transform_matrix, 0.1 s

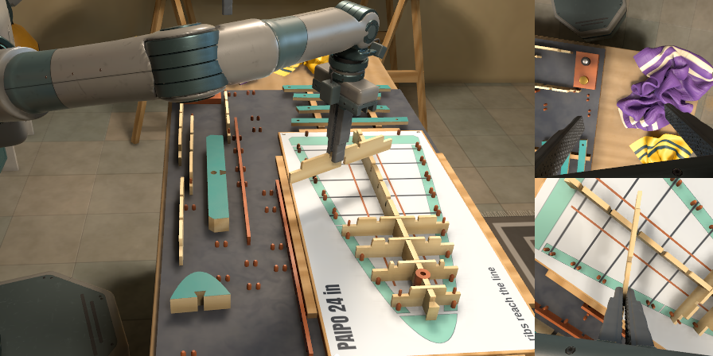R 673 -435 994, -2 0 -100, 21 -98 -1, 5. L 639 173 1105, 0 0 -100, 0 100 0, 128. Base. Camera 138 -1313 1620, 34 76 -56, 92 -38 4
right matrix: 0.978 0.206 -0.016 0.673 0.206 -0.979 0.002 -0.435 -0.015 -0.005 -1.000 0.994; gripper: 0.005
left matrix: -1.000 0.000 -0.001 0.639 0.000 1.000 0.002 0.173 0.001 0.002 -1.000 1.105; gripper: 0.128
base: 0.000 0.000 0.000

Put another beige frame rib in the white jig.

right matrix: 0.993 -0.115 -0.006 0.727 -0.115 -0.993 -0.001 -0.424 -0.006 0.001 -1.000 0.994; gripper: 0.000
